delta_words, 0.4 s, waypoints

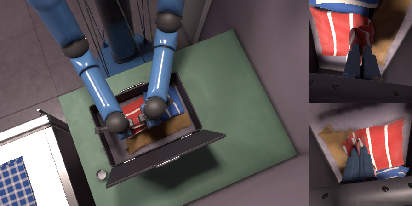R -123 1222 169, 3 100 4, -39 -3 92, 4. L -31 1222 208, -16 99 -4, 39 3 -92, 9. Base. Camera 1339, 0 97 22, 100 0 0

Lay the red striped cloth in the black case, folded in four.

R left 19 down 34 away 41 tipaway 7 tipleft 1 open 2 L left 18 down 34 away 41 tipaway 7 tipleft 1 close 4 B500500500
